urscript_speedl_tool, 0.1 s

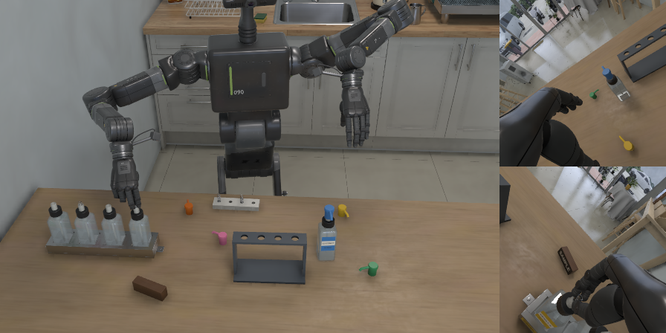R -361 957 1184, 1 100 -3, 19 -3 -98, 3, tips 15 36 124, 24 53 126, 6 54 125, -10 42 61, -21 40 55. L 280 827 1346, 0 100 0, -7 0 100, 96, tips 15 12 123, 21 -106 124, 4 -106 125, -13 -107 122, -28 -104 102. Base. Camera 2014, -1 57 82, 100 2 0

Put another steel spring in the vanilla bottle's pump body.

speedl(in_tool([0.000, 0.000, 0.000, 0.00, 0.00, 0.00]), a=5) # right
rq_move(255) # right
set_thumb([0.003, -0.011, 0.005]) # right
set_index([0.000, 0.000, 0.000]) # right
set_middle([0.000, 0.000, 0.000]) # right
set_ring([0.000, 0.000, 0.000]) # right
set_little([0.000, 0.000, 0.000]) # right
speedl(in_tool([0.000, 0.000, 0.000, 0.00, 0.00, 0.00]), a=5) # left
rq_move(0) # left
set_thumb([0.000, 0.000, 0.000]) # left
set_index([0.000, 0.000, 0.000]) # left
set_middle([0.000, 0.000, 0.000]) # left
set_ring([0.000, 0.000, 0.000]) # left
set_little([0.000, 0.000, 0.000]) # left
set_base([0.000, 0.000, 0.00])
